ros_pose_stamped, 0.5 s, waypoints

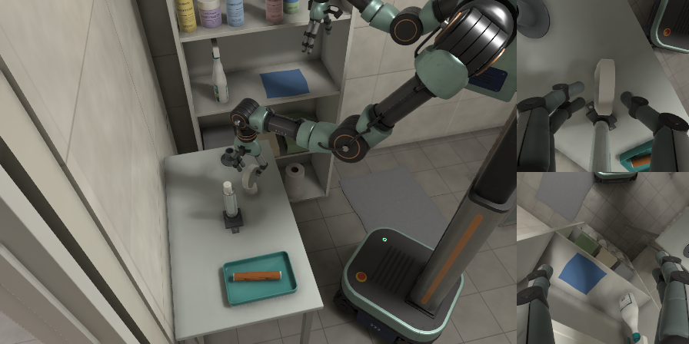R 605 -141 331, 0 0 -100, 0 100 0, 126, tips 0 -75 146, 12 74 147, -12 74 147. L 547 353 121, 1 0 -100, -99 -15 -1, 45, tips 0 32 145, 12 -31 146, -12 -30 147. Base. Camera -27 1001 1069, 43 -51 -74, -80 -60 -4
right_pose: {position: {x: 0.6050, y: -0.1414, z: 0.3314}, orientation: {x: 0.000, y: -1.000, z: 0.001, w: 0.001}}
right_gripper: {position: 0.1261}
right_thumb: {thumb_x: 0.0000, thumb_y: -0.0749, thumb_z: 0.1456}
right_index: {index_x: 0.0115, index_y: 0.0736, index_z: 0.1467}
right_middle: {middle_x: -0.0115, middle_y: 0.0736, middle_z: 0.1467}
left_pose: {position: {x: 0.5466, y: 0.3528, z: 0.1207}, orientation: {x: -0.759, y: 0.651, z: -0.005, w: 0.003}}
left_gripper: {position: 0.0452}
left_thumb: {thumb_x: 0.0000, thumb_y: 0.0316, thumb_z: 0.1451}
left_index: {index_x: 0.0115, index_y: -0.0310, index_z: 0.1461}
left_middle: {middle_x: -0.0115, middle_y: -0.0305, middle_z: 0.1465}
base: {forward: 0.0000, left: 0.0000, turn_left: 0.000}

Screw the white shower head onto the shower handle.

right_pose: {position: {x: 0.6046, y: -0.1414, z: 0.3317}, orientation: {x: 0.000, y: -1.000, z: 0.000, w: 0.001}}
left_pose: {position: {x: 0.5460, y: 0.3531, z: 0.0864}, orientation: {x: -0.759, y: 0.652, z: -0.002, w: 0.001}}
left_gripper: {position: 0.0238}
left_thumb: {thumb_x: 0.0000, thumb_y: 0.0229, thumb_z: 0.1451}
left_index: {index_x: 0.0115, index_y: -0.0238, index_z: 0.1462}
left_middle: {middle_x: -0.0115, middle_y: -0.0219, middle_z: 0.1466}
base: {forward: 0.0001, left: 0.0000, turn_left: 0.000}
